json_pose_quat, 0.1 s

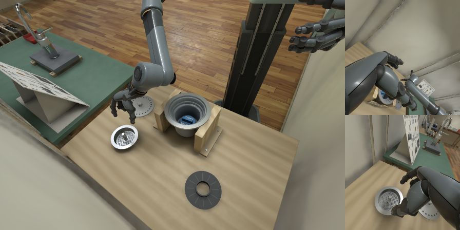R 543 -550 913, 33 -7 -94, -36 -93 -5, 44, tips 17 5 124, 27 88 125, 6 44 74, -13 40 66. L 428 -60 1241, -18 -98 -8, -95 16 26, 96, tips 17 13 122, 29 -106 124, 6 -107 125, -18 -107 121. Camera 887 -249 1434, -58 -18 -80, -21 98 -7
{"right": {"position": [0.543, -0.550, 0.913], "rotation": [0.005, 0.967, -0.184, 0.173], "gripper": 0.044, "thumb": [0.017, 0.005, 0.124], "index": [0.027, 0.088, 0.125], "middle": [0.006, 0.044, 0.074], "ring": [-0.013, 0.040, 0.066]}, "left": {"position": [0.428, -0.060, 1.241], "rotation": [0.574, 0.540, -0.499, 0.360], "gripper": 0.096, "thumb": [0.017, 0.013, 0.122], "index": [0.029, -0.106, 0.124], "middle": [0.006, -0.107, 0.125], "ring": [-0.018, -0.107, 0.121]}}

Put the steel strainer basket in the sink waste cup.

{"right": {"position": [0.549, -0.572, 0.873], "rotation": [0.008, 0.940, -0.279, 0.197], "gripper": 0.045, "index": [0.028, 0.088, 0.125], "middle": [0.006, 0.044, 0.075], "ring": [-0.013, 0.040, 0.067]}}
